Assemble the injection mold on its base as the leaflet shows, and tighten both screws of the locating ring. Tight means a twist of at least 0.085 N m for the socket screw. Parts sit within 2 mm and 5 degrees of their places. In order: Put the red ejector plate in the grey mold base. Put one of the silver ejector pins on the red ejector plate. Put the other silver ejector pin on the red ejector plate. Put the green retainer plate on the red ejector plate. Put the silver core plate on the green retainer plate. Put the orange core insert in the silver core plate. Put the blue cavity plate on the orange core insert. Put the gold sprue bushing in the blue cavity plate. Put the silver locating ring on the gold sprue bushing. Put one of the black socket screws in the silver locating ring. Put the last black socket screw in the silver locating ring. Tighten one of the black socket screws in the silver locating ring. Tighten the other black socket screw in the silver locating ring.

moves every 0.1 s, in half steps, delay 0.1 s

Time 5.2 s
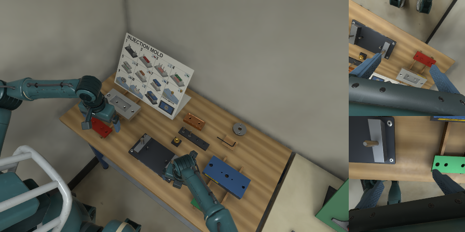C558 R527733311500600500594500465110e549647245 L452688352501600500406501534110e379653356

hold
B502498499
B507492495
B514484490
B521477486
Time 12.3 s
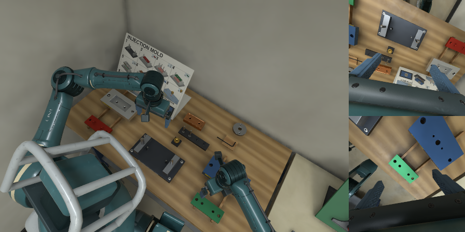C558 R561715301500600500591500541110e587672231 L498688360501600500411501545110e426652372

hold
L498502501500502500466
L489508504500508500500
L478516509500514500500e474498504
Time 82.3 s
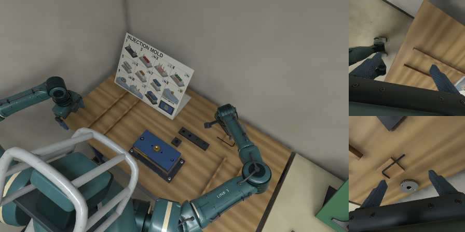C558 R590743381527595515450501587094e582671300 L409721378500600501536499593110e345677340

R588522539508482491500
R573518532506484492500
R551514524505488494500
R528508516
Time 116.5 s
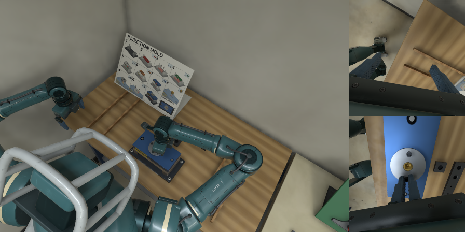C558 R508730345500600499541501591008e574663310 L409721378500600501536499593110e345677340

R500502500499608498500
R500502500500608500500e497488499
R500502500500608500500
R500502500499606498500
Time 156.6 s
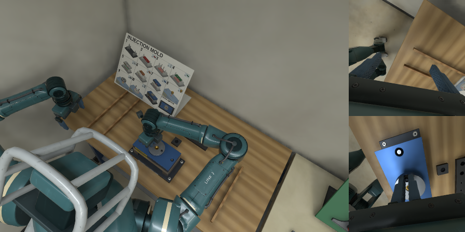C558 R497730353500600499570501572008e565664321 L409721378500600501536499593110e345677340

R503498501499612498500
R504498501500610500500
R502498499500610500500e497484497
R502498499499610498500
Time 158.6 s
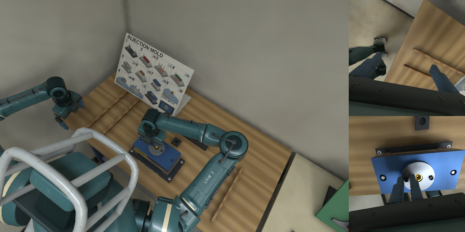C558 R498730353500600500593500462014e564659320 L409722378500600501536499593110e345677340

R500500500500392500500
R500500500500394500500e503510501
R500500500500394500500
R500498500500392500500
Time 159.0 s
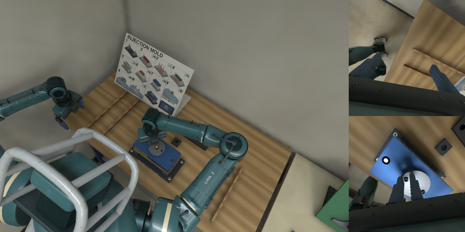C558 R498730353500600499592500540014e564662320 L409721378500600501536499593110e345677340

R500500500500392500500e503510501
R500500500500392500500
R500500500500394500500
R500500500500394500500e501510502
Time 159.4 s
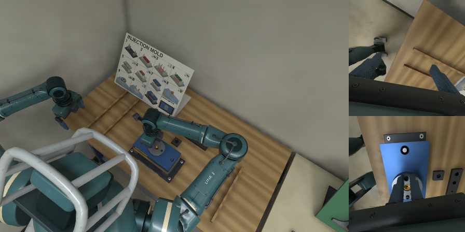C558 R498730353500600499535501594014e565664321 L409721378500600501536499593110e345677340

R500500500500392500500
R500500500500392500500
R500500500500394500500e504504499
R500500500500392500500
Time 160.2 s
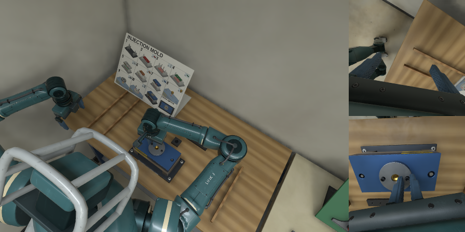C558 R498730353500600499405500533014e565669321 L409721378500600501536499593110e345677340

R500500500500394500500
R500500500500392500500e502506499
R500500500500392500500
R500500500500400500486
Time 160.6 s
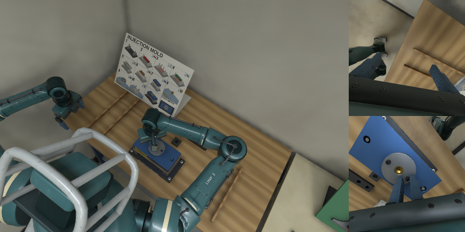C558 R498730353500600500411500455014e566670321 L409722378500600501536499593110e345677340

R500500500500438500500
R503500501500476500500
hold
hold
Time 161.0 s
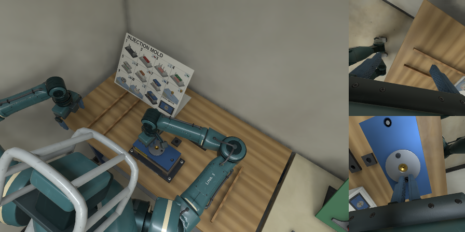C558 R497730353500600499435499424008e566671321 L409721378500600501536499593110e345677340

R503500501500544500500e501490497
R503500501500588500500
R503500501499606498500
R503500501499606498500
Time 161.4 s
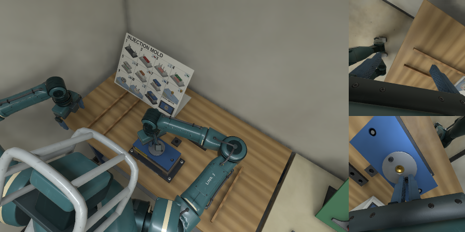C558 R497730353499600499410499456008e566670321 L409721378500600501536499593110e345677340

R503500501499608498500e499484498
R503500503501608497500
R503500503501606497500
R503500503500608500500
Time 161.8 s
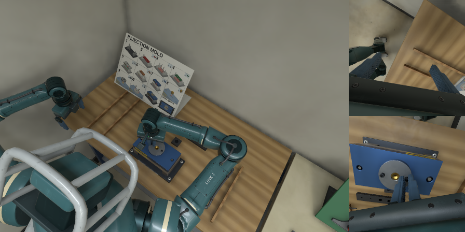C558 R497730353500600499405500531008e565668321 L409721378500600501536499593110e345677340

R503500501500608500500e499488498
R503500501499608498500
R503500501499606498500
R503500501499608498500
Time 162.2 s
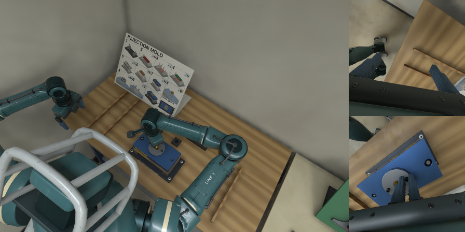C558 R497730353499600499454501589008e565667321 L409721378500600501536499593110e345677340

R503500501499608498500e497486499
R504500501499608498500
R504500501499606498500
R504500501499608498500e497486499
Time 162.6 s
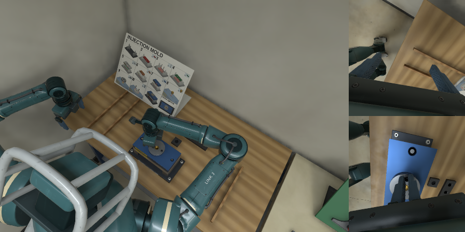C558 R497730353499600499530501595008e565665321 L409722378500600501536499593110e345677340

R503500501499608498500
R503500501499608498500
R503500501499608498500e497488499
R503500501500606500500
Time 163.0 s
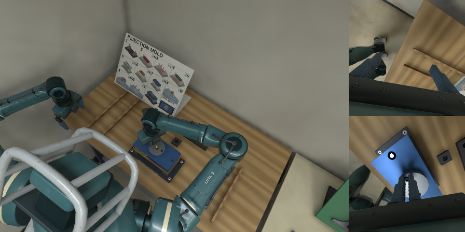C558 R497730353500600499589500546008e564663321 L409721378500600501536499593110e345677340

R503500501500606500500e497484497
R503500501500606500500
R503500501499606498500
R502500499499606498500e495482497
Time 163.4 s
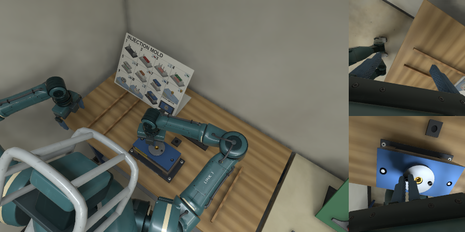C558 R497730353500600499596500472008e564660320 L409721378500600501536499593110e345677340

R502500499500608500500
R502500499500600500500
R502500499499572498500
R502500499499538498500
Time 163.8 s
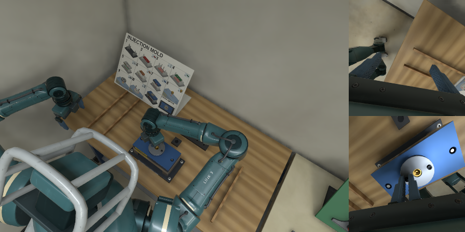C558 R498730353500600499552500414008e563657320 L409721378500600501536499593110e345677340

R500500500500516500500
hold
hold
R500500500499526498500e497488499
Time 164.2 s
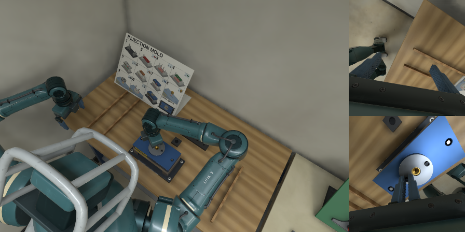C558 R498729353500600499542500409008e563657320 L409721378500600501536499593110e345677340

R500500500499550498500
R500500500500546500500
R500500500500530500500
R500500500500516500500
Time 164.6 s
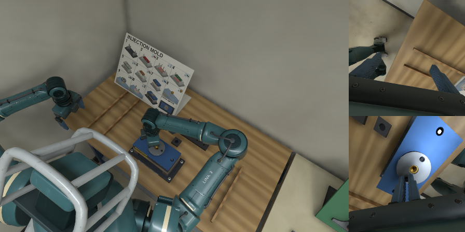C558 R498729353500600499516499401008e562655320 L409721378500600501536499593110e345677340

hold
hold
R500500500500500500512
hold
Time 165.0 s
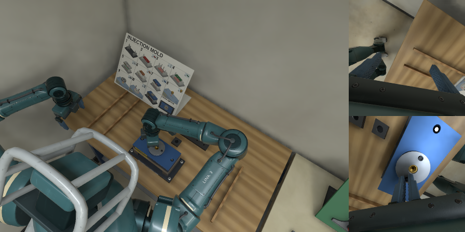C558 R498729353500600499511499401008e562655320 L409721378500600501536499593110e345677340

hold
hold
R500498500
R504482499500498500500
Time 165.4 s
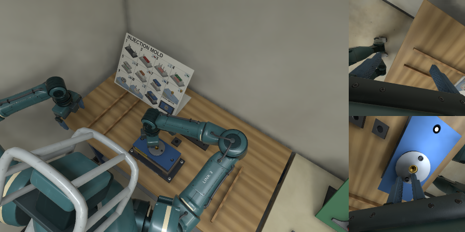C558 R498729353500600499511499401020e562655320 L409721378500600501536499593110e345677340

R511464494500494500540
R531462484500484500500
R551470476500474500500
R564476471500468500500
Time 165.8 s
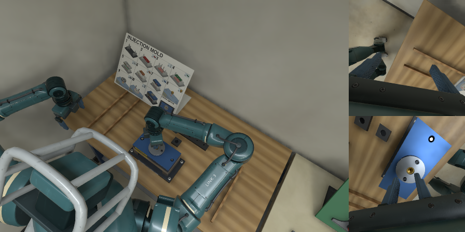C558 R502723351500600500520500402038e565653316 L409721378500600501536499593110e345677340

R568482468500466500500e550504438
R568484468499466498500
R568486468499466498500
R566484469500466500500
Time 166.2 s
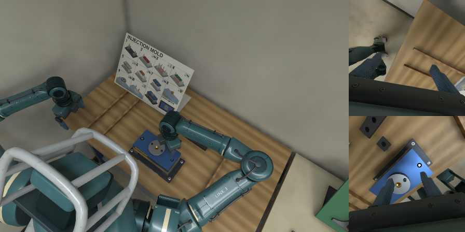C558 R517719344500600500544500410060e576654303 L409721378500600501536499593110e345677340

R566484469500466500500
R568484468499466498500
R568486470499468498500
R562486472499468498500
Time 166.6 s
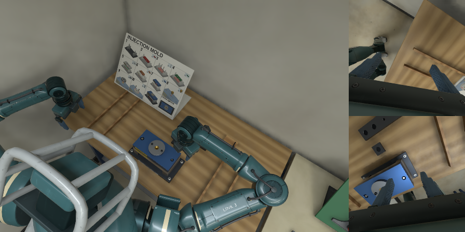C558 R531715337500600500565500424060e585660287 L409721378500600501536499593110e345677340

R555488474499472498500
R542490480499478498500
R527494487500486500500
R513496494500494500500
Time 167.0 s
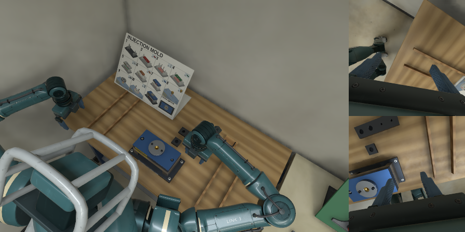C558 R542713332500600500578500437060e590665275 L409721378500600501536499593110e345677340

hold
R500500500
hold
R498502501498498501460e498488501
R481506506498492501500e495484516
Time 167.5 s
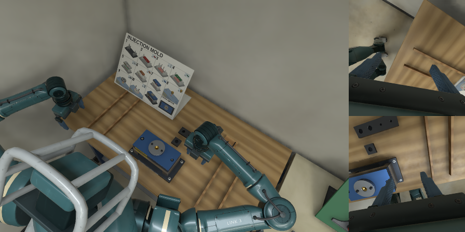C558 R543713332500600500579500439060e590666273 L409721378500600501536499593110e345677340

R462512514500486500500
R438520524500478500500
R422524531500472500500
R412528534500468500500
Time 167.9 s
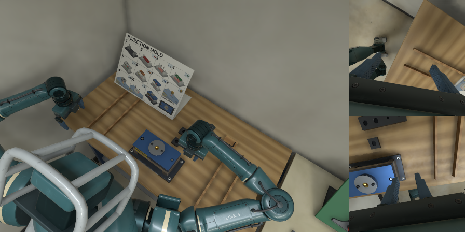C558 R535715334500600500585500447031e588662281 L409721378500600501536499593110e345677340

R410528535501466502500
R414528533501466502500e450484589
R423526528501470502500e451486576
R445526519501480502500
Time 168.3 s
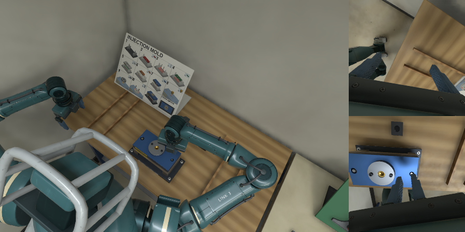C558 R516721342500600499595500469020e579658301 L409721378500600501536499593110e345677341

R470524512501490502500
R489514506
hold
R500500500
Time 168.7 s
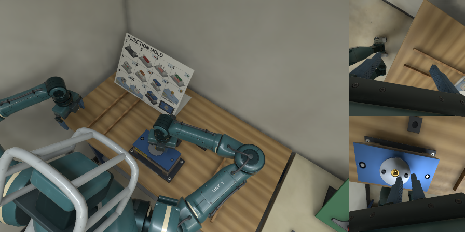C558 R508726345500600499598500479020e574658309 L409721378500600501536499593110e345677340

R500500500500498500500
hold
R500500500500500500500
R500502500
R500508500
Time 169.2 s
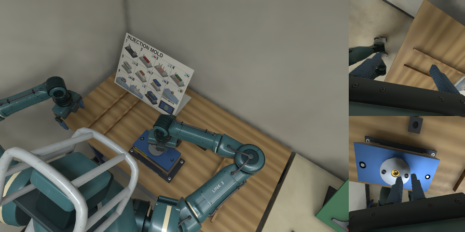C558 R508726345500600499598500479020e574658309 L409721378500600501536499593110e345677340

R501514502
R499516503
R498514501
R500508500
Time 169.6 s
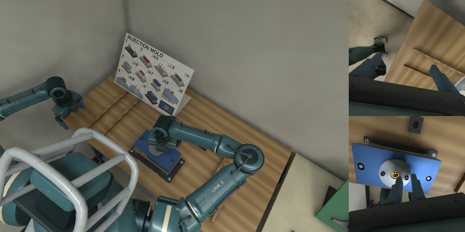C558 R508728345499600500598500479020e573659310 L409721378500600501536499593110e345677340

hold
hold
R500500500500500500480
hold
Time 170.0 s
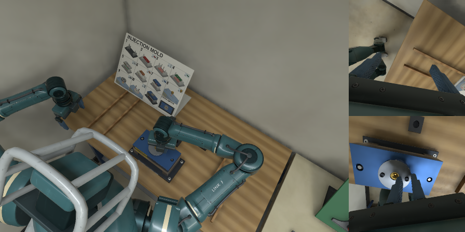C558 R508729345500600500598500479019e573660310 L409721378500600501536499593110e345677340

hold
hold
hold
hold
R500500500500536500500
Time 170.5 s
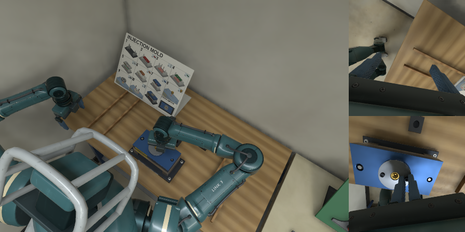C558 R508729345500600500598500479008e573660310 L409721378500600501536499593110e345677340

R500500500499566498500
R500500500500558500500
R500500500500534500500
R500500500500516500500
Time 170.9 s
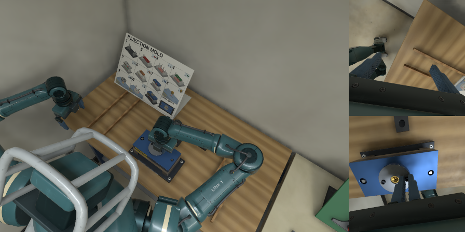C558 R508729345500600500584500446008e573659310 L409721378500600501536499593110e345677340

hold
hold
R500500500500526500500e497490499
R500500500500550500500
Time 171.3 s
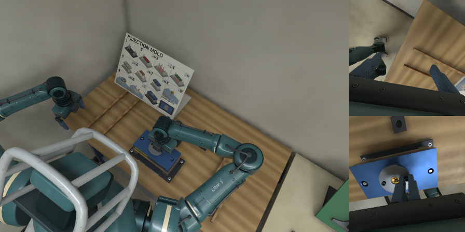C558 R508729345500600499581500441008e573659310 L409721378500600501536499593110e345677340

R500500500500546500500
R500500500500528500500
R500500500500514500500
hold
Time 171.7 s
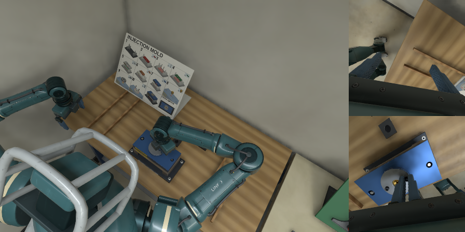C558 R508729345500600500561500421008e573658310 L409721378500600501536499593110e345677340

hold
R500500500500502500512
hold
hold
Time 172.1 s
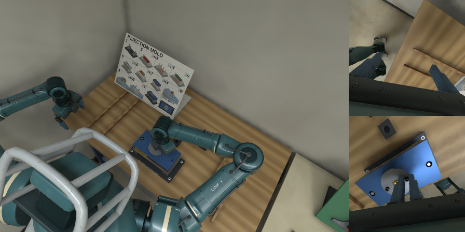C558 R508729345500600500560500420015e573658310 L409721378500600501536499593110e345677340

hold
R500498500
R504482499500496500500
R510466497500492500540
R524462490500484500500
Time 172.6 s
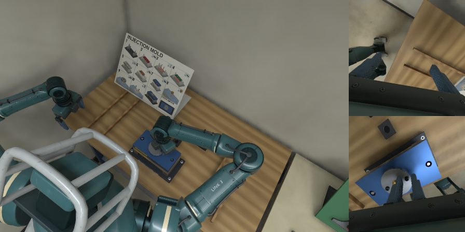C558 R509728345500600500561500420020e573657309 L409721378500600501536499593110e345677340

R539466484500474500500
R548474481500468500500
R550482480500466500500
R550484480499466498500e528506449
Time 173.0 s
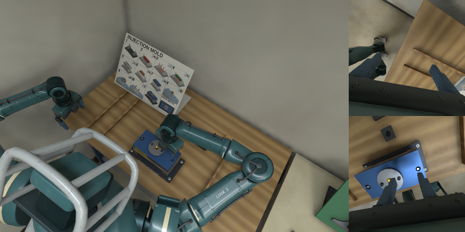C558 R516721342500600500573500432052e579657301 L409721378500600501536499593110e345677340

R550484480499466498500e526506448
R550486480500466500500
R551486482500468500500
R551484482499468498500
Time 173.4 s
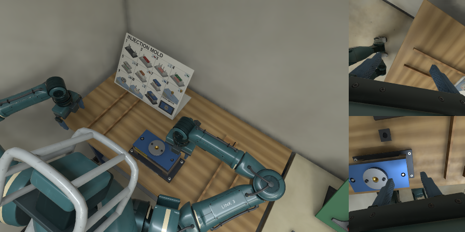C558 R527717337500600500588500453060e585660289 L409721378500600501536499593110e345677340

R550484480499466498500
R546486481499468498500
R543488482500472500500
R532490488500478500500
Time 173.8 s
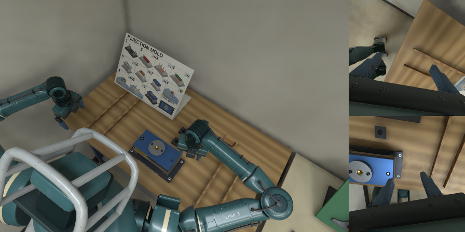C558 R538714333500600500597500476060e589664278 L409721378500600501536499593110e345677340

R521494493499486498500
R510496497499494498500
hold
R500500500
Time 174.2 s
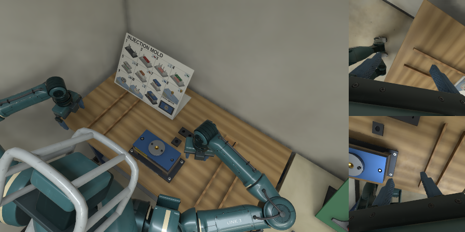C558 R543712331500600500599500487060e590666274 L409721378500600501536499593110e345677340

hold
hold
hold
hold
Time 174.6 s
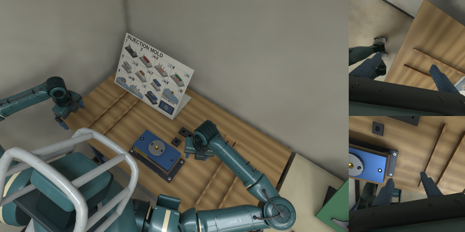C558 R543712331500600500599500487060e590666274 L409721378500600501536499593110e345677340

hold
hold
hold
